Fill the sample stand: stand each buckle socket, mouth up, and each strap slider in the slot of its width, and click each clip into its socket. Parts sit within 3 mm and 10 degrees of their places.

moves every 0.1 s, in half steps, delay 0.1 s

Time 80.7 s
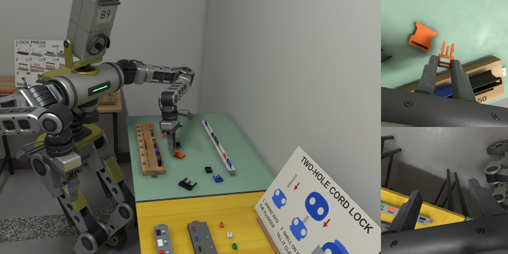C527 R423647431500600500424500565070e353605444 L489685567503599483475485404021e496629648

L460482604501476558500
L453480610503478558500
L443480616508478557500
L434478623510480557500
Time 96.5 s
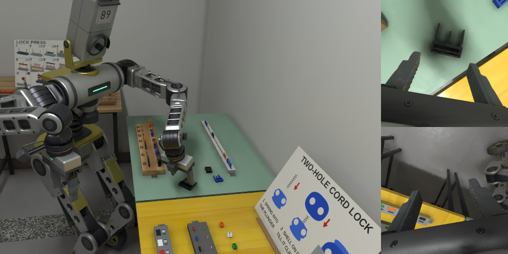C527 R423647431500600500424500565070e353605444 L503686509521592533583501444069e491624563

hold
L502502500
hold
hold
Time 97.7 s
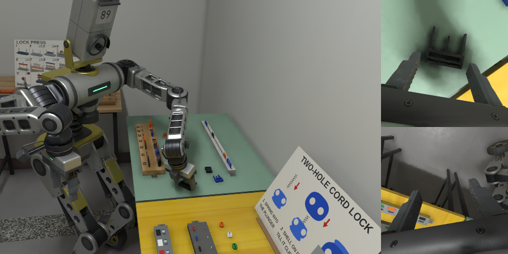C527 R423647431500600500424500565070e353605444 L506698513522592533583500444069e492630565

L502508502
hold
hold
L500500500500500500460
L500500500500500500460
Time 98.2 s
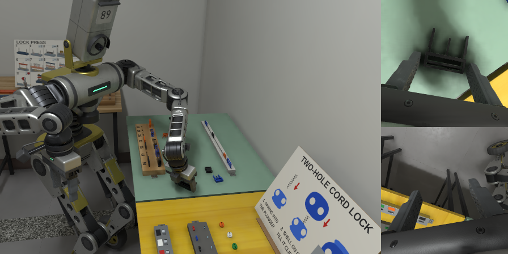C527 R423647431500600500424500565070e353605444 L506699514522592533583500444069e492631566

L500500500500500500460
L500500500500500500490
L500500500500500500490
L500500500500500500490
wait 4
L498488498
L497472497
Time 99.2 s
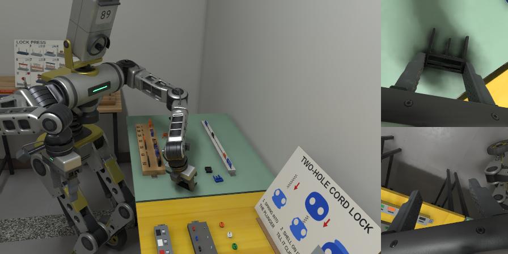C527 R423647431500600500424500565070e353605444 L506698514522592533583500444056e493630566

L494452499499502504500
L489442504498504510500
L478450516493510523500
L467464529488518536500
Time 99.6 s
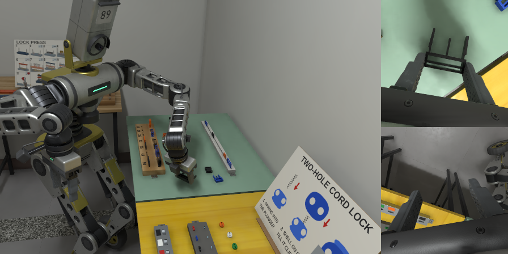C527 R423647431500600500424500565070e353605444 L503688514516594529580505440056e496625570

L455470547478526552500
L442468557472532563500
L435464563464536570500
L432460565460538571500
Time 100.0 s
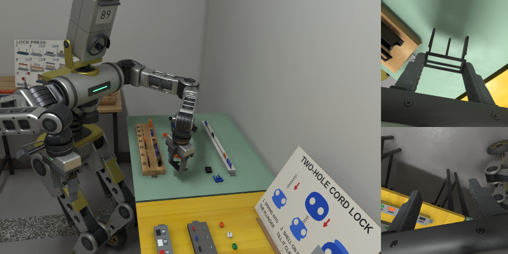C527 R423647431500600500424500565070e353605444 L492681526479597511558521422056e505628592

L432456567454536568500
L434456565451532563500
L444462557453528555500
L455470545459522544500
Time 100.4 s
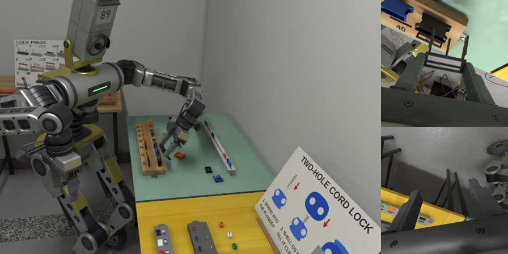C527 R423647431500600500424500565070e353606444 L479672539439579490529511405056e505636616

L468490532471514530500
L481508520483508519500
L492516510492504510500
L498514502
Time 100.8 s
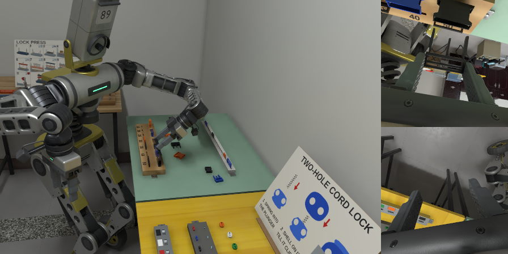C527 R423647431500600500424500565070e353605444 L474672544426566484521500402056e502642624

L500510500
hold
hold
hold
L498504500
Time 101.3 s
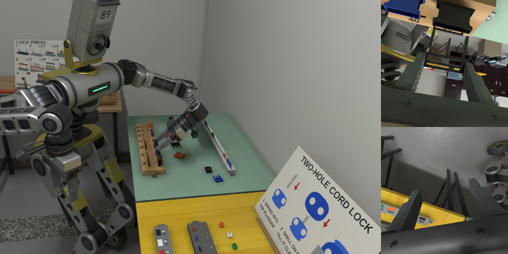C527 R423647431500600500424500565070e353605444 L474673544426565484521500402056e502642624

L498510500498500498500
L498512500
L500510500
L500508500
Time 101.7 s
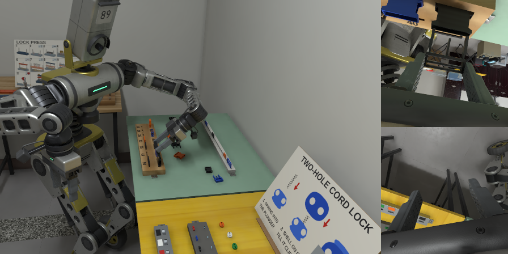C527 R423647431500600500424500565070e353605444 L474675544427566483521499402056e502643624

hold
L496502499
L494502499500500502500
L498502500495498511500
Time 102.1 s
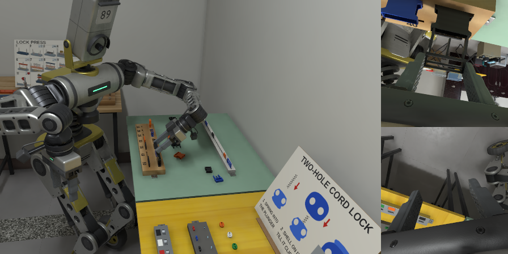C527 R423647431500600500424500565070e353605444 L473676544426566483521499402056e502643624

L506500501493498523500
L512500503493500529500
L512502503493502529500
L512502501494500527500
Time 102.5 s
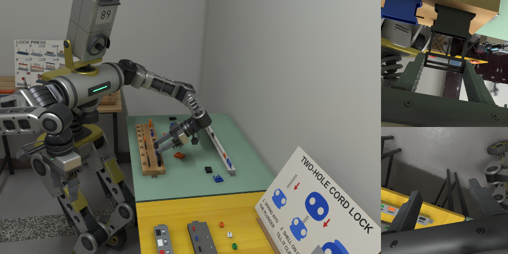C527 R423647431500600500424500565070e353605444 L475676544416550480522499402056e500647624

L512504503495500523500
L508506502497500514500
L502506500499500506500
L500504500
